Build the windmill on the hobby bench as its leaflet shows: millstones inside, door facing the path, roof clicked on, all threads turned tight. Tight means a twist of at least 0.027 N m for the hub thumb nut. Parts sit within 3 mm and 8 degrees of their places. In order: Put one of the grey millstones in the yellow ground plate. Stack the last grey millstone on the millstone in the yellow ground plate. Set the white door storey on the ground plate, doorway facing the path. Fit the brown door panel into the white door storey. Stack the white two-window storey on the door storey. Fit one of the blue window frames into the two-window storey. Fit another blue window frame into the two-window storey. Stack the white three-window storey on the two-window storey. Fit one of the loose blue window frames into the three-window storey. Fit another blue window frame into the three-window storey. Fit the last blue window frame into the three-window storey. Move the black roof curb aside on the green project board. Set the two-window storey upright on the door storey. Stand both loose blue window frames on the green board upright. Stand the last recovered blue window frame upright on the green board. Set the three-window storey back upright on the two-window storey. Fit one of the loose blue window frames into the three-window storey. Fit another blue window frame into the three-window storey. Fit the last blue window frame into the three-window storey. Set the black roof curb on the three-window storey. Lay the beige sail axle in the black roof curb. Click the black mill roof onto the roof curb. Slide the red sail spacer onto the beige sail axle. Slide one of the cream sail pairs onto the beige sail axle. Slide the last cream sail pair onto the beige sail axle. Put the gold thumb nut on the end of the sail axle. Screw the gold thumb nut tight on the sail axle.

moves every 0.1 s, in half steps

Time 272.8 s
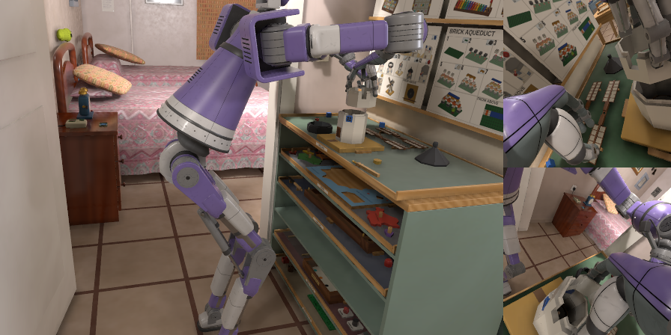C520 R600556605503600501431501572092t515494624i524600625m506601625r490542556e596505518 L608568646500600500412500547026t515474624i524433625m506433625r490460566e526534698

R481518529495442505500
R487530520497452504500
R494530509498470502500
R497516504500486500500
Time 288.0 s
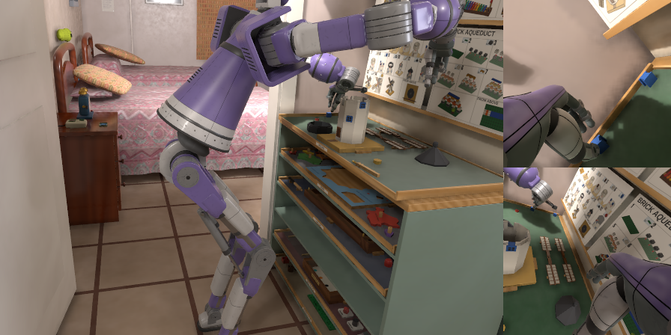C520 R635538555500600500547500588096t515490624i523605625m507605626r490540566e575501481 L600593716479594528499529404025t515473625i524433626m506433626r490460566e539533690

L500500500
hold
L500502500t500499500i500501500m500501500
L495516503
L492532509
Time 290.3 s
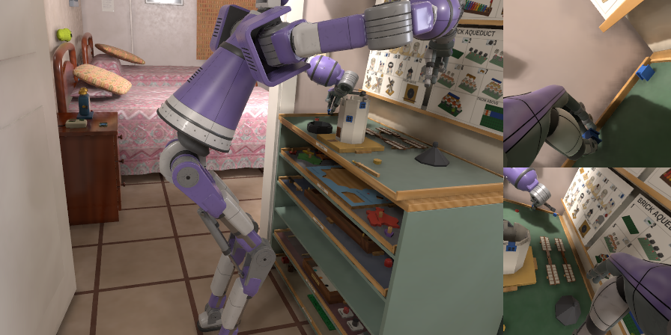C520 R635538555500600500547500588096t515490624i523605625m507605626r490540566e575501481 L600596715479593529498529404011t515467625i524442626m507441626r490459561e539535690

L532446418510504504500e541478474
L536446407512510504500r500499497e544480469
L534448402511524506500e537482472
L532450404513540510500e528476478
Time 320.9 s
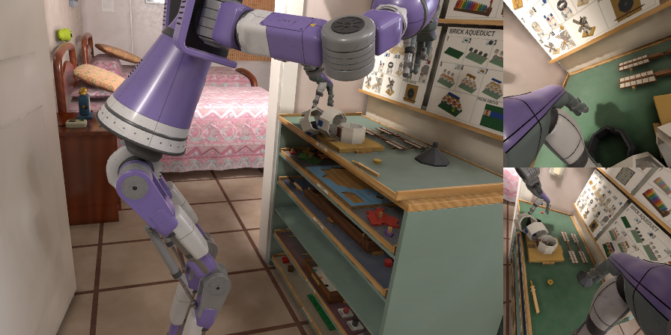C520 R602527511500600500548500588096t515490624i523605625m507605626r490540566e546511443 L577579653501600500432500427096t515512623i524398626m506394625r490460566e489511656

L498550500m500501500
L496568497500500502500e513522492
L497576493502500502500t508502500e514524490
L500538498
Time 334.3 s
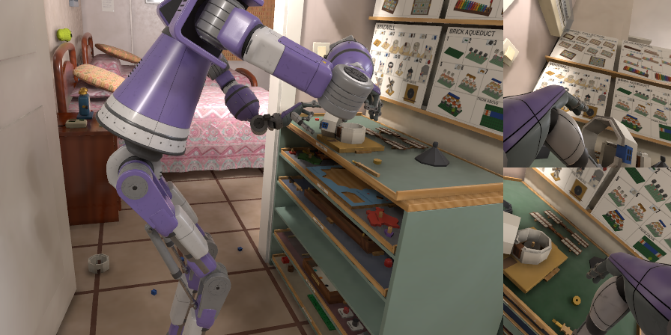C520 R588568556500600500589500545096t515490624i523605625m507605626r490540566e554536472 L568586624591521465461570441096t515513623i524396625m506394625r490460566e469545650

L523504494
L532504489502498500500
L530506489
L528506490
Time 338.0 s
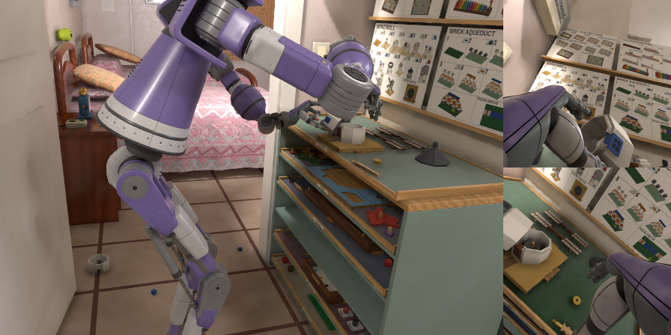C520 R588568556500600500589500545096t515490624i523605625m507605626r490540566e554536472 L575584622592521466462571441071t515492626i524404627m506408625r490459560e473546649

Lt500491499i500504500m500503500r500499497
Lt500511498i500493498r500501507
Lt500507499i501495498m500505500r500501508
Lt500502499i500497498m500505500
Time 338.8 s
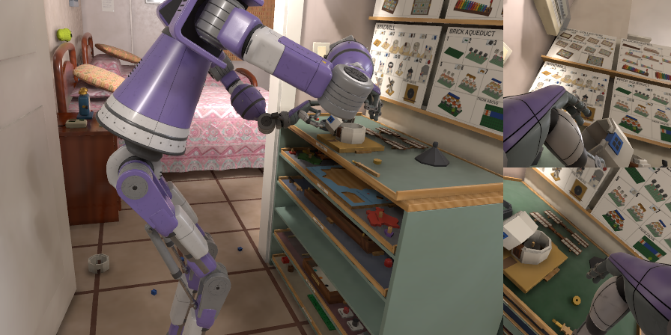C520 R588568556500600500589500545096t515490624i523605625m507605626r490540566e554536472 L575584622592521466462571441065t515492625i524405626m506418625r490460566e473546649

Lt500497500m500505500
Lt500497500i500504500m500505500
Lt500497500i500504500m500505500
Lt500497500i500505500m500505500
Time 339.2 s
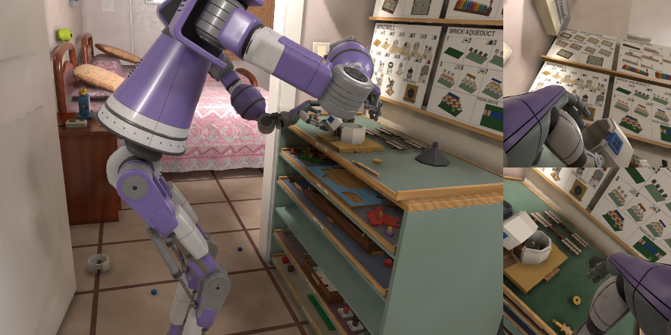C520 R588568556500600500589500545096t515490624i523605625m507605626r490540566e554536472 L575584622592521466462571441055t515487625i523410626m506424625r490460566e473546649

Lt500497500i500504500m500505500
Lt500497500i500504500m500505500
Lt500496500i500505500m500505500
Lt500496500m500505500
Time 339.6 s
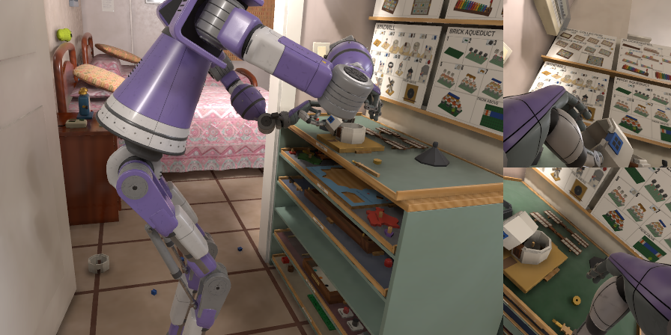C520 R588568556500600500589500545096t515490624i523605625m507605626r490540566e554536472 L575584622592521466462571441046t515484625i523416626m506430625r490460566e473546649

Lt500496500i500505500m500505500
Lt500496500i500505500m500505500
Lt500495500i500505500m500505500
Lt500495500i500505500m500505500
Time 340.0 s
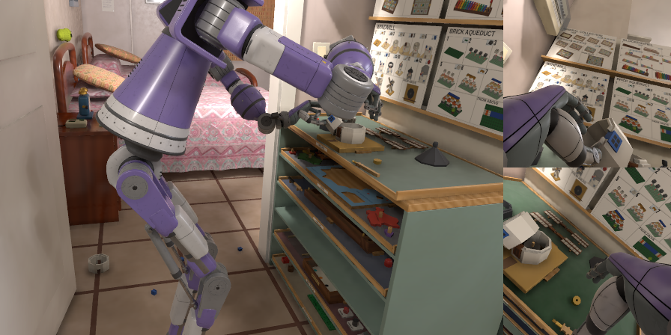C520 R588568556500600500589500545096t515490624i523605625m507605626r490540566e554536472 L575584622592521466462571441035t515479625i523422626m506436626r490460566e473546649

Lt500495500i500505500m500505500
Lt500495500i500505500m500506500
Lt500495500i500505500m500506500
Lt500494500i500505500m500506500
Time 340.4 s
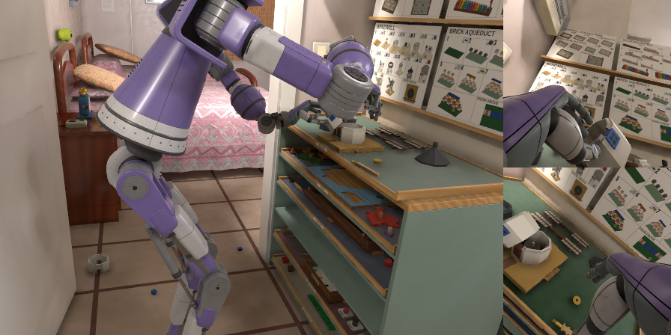C520 R588568556500600500589500545096t515490624i523605625m507605626r490540566e554536472 L575584622592521466462571441023t515474625i523428626m506443626r490460566e473546649

Lt500494500i500505500m500506500
Lt500494500i500506500
Lt500494500i500505500
Lt499494500i500506500
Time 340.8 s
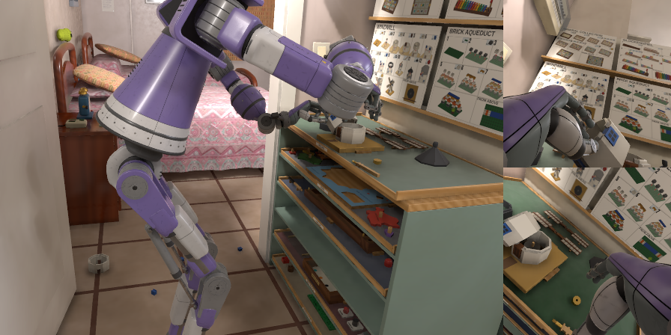C520 R588568556500600500589500545096t515490624i523605625m507605626r490540566e554536472 L575584622592521466462571441010t516467625i523435626m506449626r490460566e473546649

Lt499494500i500506500
Lt500494500i500506500
Lt500494500i500506500
Li500506500
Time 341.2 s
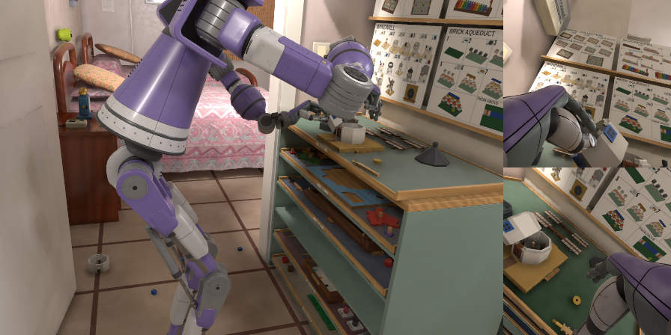C520 R588568556500600500589500545096t515490624i523605625m507605626r490540566e554536472 L575584622592521466462571441000t515460625i523441626m506449626r490460566e473546649

Li500506500
Lt500498499i500506499
Lt500493497i500503498m500504498
Lt501488496i499504498m500506497r500500497
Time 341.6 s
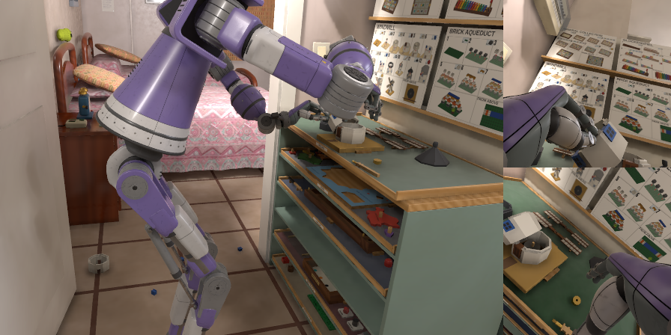C520 R588568556500600500589500545096t515490624i523605625m507605626r490540566e554536472 L575584622592521466462571441000t515458625i524448625m506449626r490460566e473546649

Lt501491497i499502499m500505498
Lt500495499i499500500m500503499r500500497
Lt500496499r500500497
L496498501
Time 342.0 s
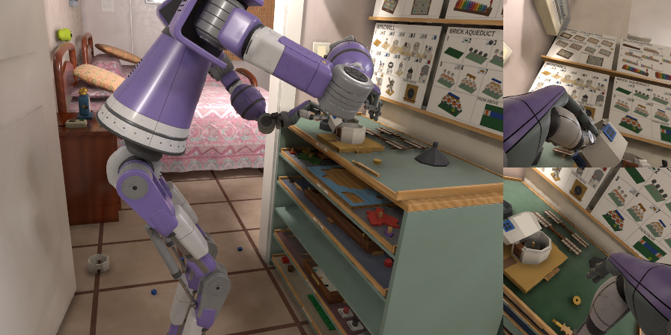C520 R588568556500600500589500545096t515490624i523605625m507605626r490540566e554536472 L575584622592521466462571441000t515457625i523447625m507449626r490460563e473546649

L491498503r500499498
L483496507m499503498
L478494509t500496498m499502498
L474492512500502502500
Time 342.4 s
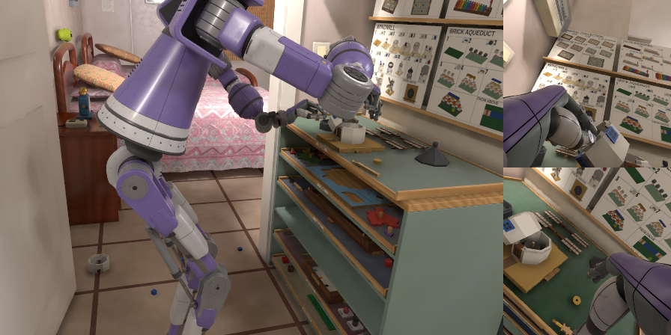C520 R588568556500600500589500545096t515490624i523605625m507605626r490540566e554536472 L572583623592521466461571441000t515457625i523446625m506449626r490459560e470544651

L471492515499506506500
L488492522495518515500
L513490531492534525500
L535488536491540533500
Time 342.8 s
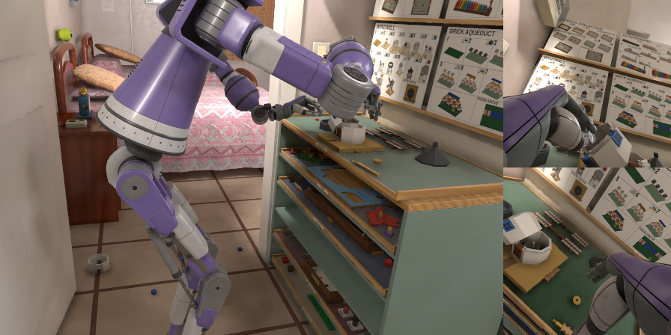C520 R588568556500600500589500545096t515490624i523605625m507605626r490540566e554536472 L569581627584529454447564445000t515457624i523446625m506449625r490459560e466537655

L545488534492540537500m500503499
L544488526494532537500
L543486521498526536500
L540486515498522534500
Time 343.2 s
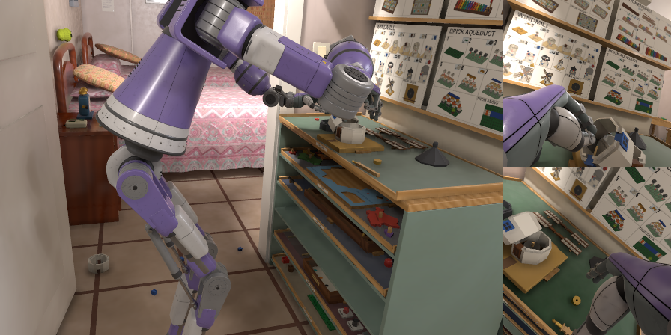C520 R588568556500600500589500545096t515490624i523605625m507605626r490540566e554536472 L578580632560545434421545458000t515457624i523446625m506449625r490459560e471527658

L539484510499518532500
L535486508499516532500
L532488505499516530500
L522492504498512522500
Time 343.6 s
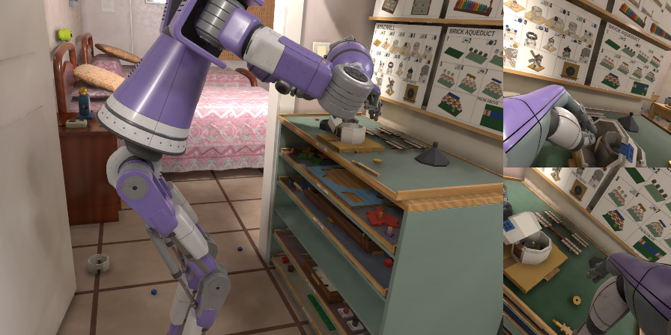C520 R588568556500600500589500545096t515490624i523605625m507605626r490540566e554536472 L584578633543555428410528468000t515457624i523446625m506449625r490459560e483517658

L510496502
hold
hold
Lm500502499
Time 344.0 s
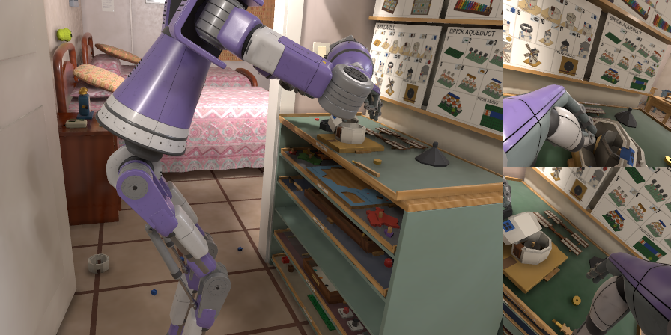C520 R588568556500600500589500545096t515490624i523605625m507605626r490540566e554536472 L585577634536557426407521471000t515457624i523446625m506449625r490459560e485515657

hold
L500500498
L498500498
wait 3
Lt500498499i501500500m500500499
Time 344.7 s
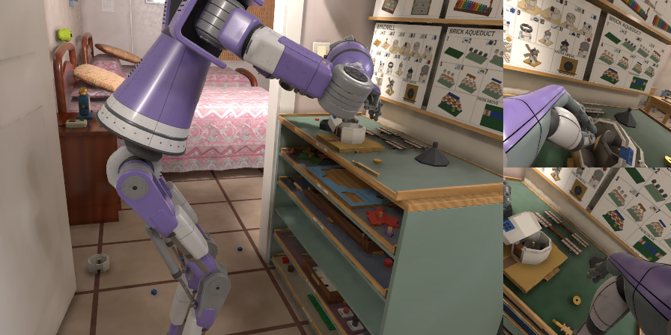C520 R588568556500600500589500545096t515490624i523605625m507605626r490540566e554536472 L585577633536557426407521471000t515457624i523446625m506449625r490459560e485515657

Lt499515503i502484504m500488503r500501502
Lt499532503i505464503m501461504r500501504
Lt499552499i501453499m500452501r500501505
Lt501542497r500500504
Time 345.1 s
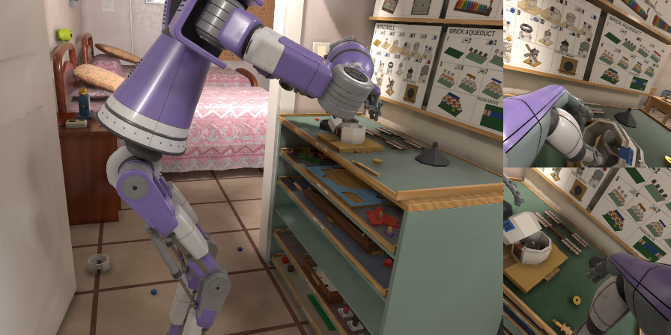C520 R588568556500600500589500545096t515490624i523605625m507605626r490540566e554536472 L585577633536557426407521471072t515495627i527406628m507408629r490460565e485515657

Lt501526496i497480496
Lt500510498m500490498
Lt500504499m500494498
hold
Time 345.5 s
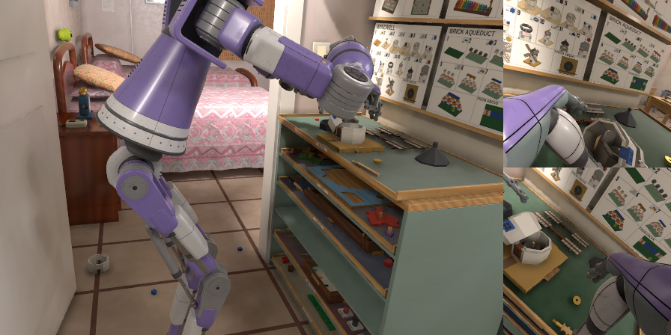C520 R588568556500600500589500545096t515490624i523605625m507605626r490540566e554536472 L585577633536557426407521471096t515512623i524396625m506394626r490460566e485515657

L503502496
L508510489
L511518482
L514522478
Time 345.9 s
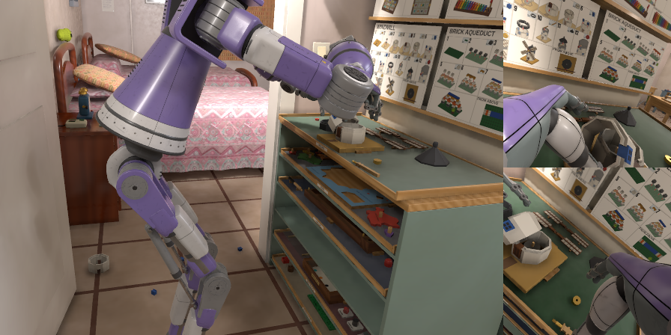C520 R588568556500600500589500545096t515490624i523605625m507605626r490540566e554536472 L587579631536557426407521471096t515512623i524396625m506394625r490460566e487517656

L514520476
L512518476
L510516477
L509514483
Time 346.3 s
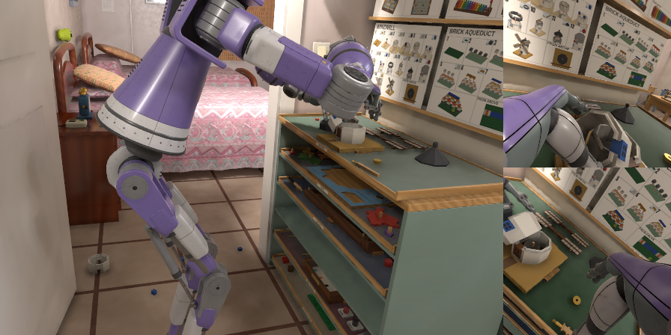C520 R588568556500600500589500545096t515490624i523605625m507605626r490540566e554536472 L589583626536557426407521471096t515512623i524396625m506394625r490460566e489520655

L506512489
hold
hold
hold
Lt500495501i500504500m500505500
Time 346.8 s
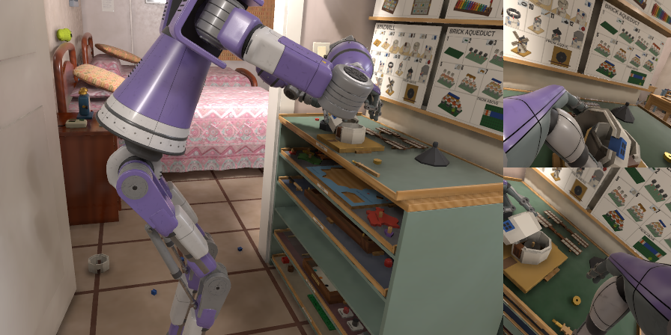C520 R588568556500600500589500545096t515490624i523605625m507605626r490540566e554536472 L590584625536557427407521471096t515512623i524396625m506394625r490460566e490521654

Lt500494501i500505500m500506500
L500500498t500494501i500499500m500506500
Lt500498501m500506500
Lt500492503i499500500m500502501
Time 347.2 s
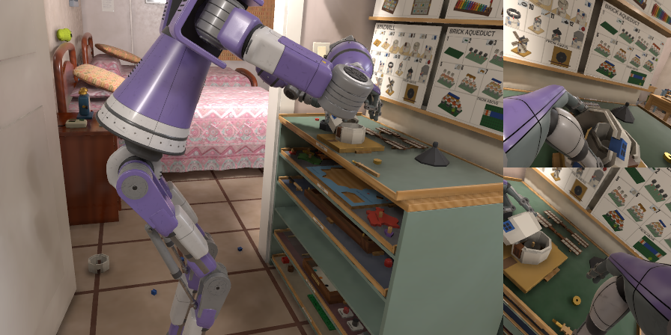C520 R588568556500600500589500545096t515490624i523605625m507605626r490540566e554536472 L590584625536557426407521471096t515511623i524397625m506400625r490460566e490521654

Lt500487504i500505502m500504501r500500497
Lt500481504i500509502m500507501
Lm500508500r500500497
Lm500509500r500500497
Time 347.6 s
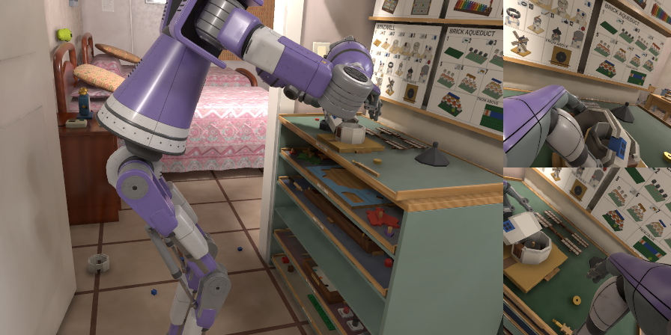C520 R588568556500600500589500545096t515490624i523605625m507605626r490540566e554536472 L590584625536557426407521471093t515508624i524399626m507400625r490459563e490521654

hold
Lr500500497
Lr500500497
hold
Lr500499497
hold
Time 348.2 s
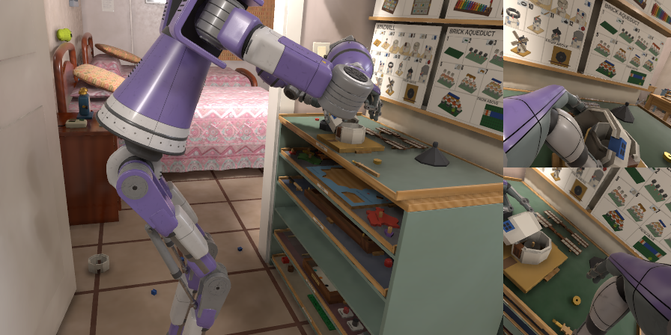C520 R588568556500600500589500545096t515490624i523605625m507605626r490540566e554536472 L590584625536557426407521471093t515508624i524399626m507400625r490459558e490521654

hold
L499496504t501484503r500499499e504490501
L497490506
L494482509
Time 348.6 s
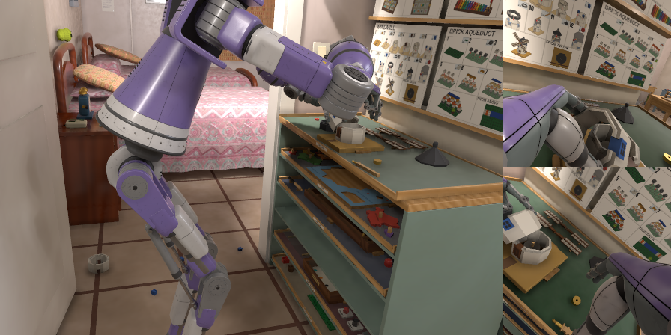C520 R588568556500600500589500545096t515490624i523605625m507605626r490540566e554536472 L589583625536557426407521471093t515508624i524399626m507400625r490458556e490520654

L492480513
L491478515
L494480513
L497486508
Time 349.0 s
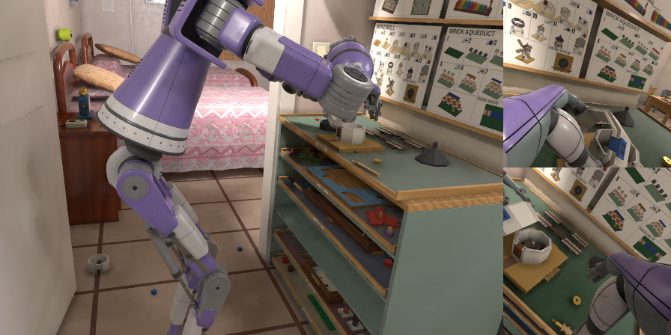C520 R588568556500600500589500545096t515490624i523605625m507605626r490540566e554536472 L588579628536557427407522471093t515508624i524399626m507400625r490458556e488517656

hold
hold
hold
L497484506508498503500
L497468506515496507500
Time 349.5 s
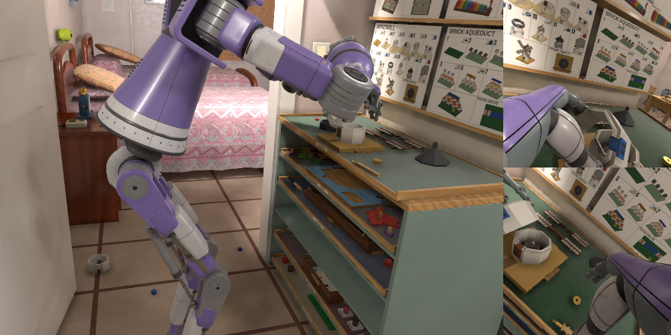C520 R588568556499600500589500545096t515490624i523605625m507605626r490540566e554536472 L588578629536559428407521471093t515508624i524399626m507400625r490458556e487515656

L505458495525492508500
L512460478535488510500
L516462466539486510500
L515468460538486512500
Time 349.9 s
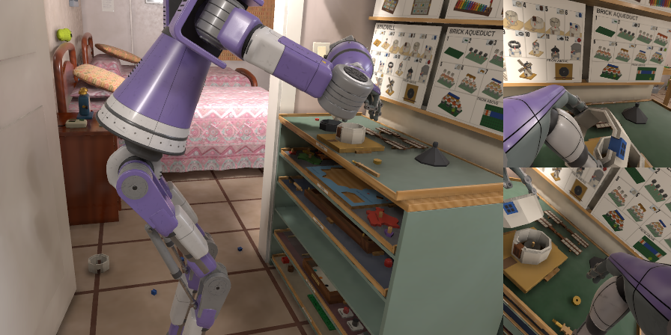C520 R588568556500600500589500545096t515490624i523605625m507605626r490540566e554536472 L590570626537576446408522468093t515508624i524399626m507400625r490458556e484508658

L517474456540486515500t501485503i499508502m499509501r500499499
L520476451541486519500
L523482447540490527500
L525492447539496537500
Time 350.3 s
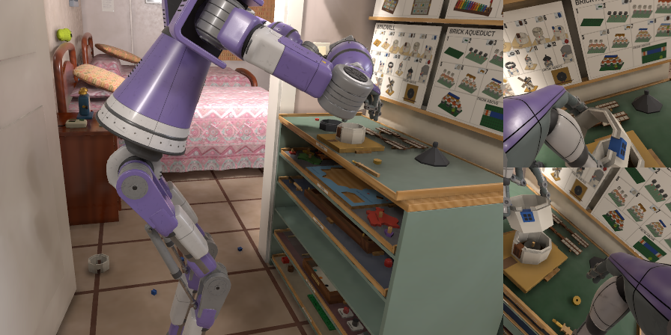C520 R588568556500600500589500545096t515490624i523605625m507605626r490540566e554536472 L593566617529592473408519466093t515509624i523400626m506401626r490457555e493502654

L526504454538502541500
L527514462536506542500
L520528477527504533500
L510534489517502517500
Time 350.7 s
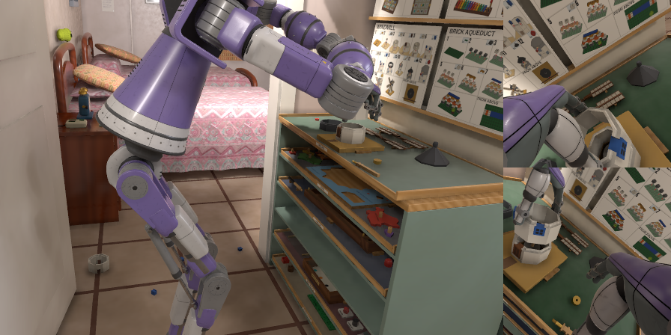C520 R588568556500600500589500545096t515490624i523605625m507605626r490540566e554536472 L597569610502600496405501470093t516509624i523400626m506401626r490457555e511493640

L503526496
Lt499485503i500508502m500508500
L502500500
L500500500500500500500
